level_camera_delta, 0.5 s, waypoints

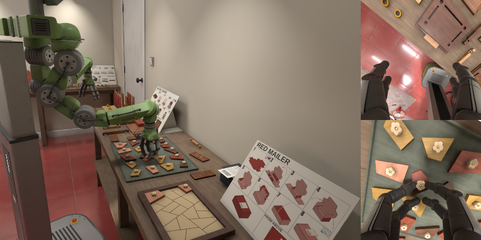R -137 583 1201, 1 100 0, -74 0 67, 16, tips 18 -16 147, 18 16 146, -18 10 144, -18 -9 144. L -672 434 1843, 0 100 0, 90 0 -43, 126, tips 18 74 147, 18 -74 147, -18 -74 147, -18 74 147. Base. Camera 640, 1 30 95, 100 -4 0

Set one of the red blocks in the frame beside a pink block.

R523483385501564501485t500504498i500494498m500500500r500500500 L500500500500500500500 B500500500
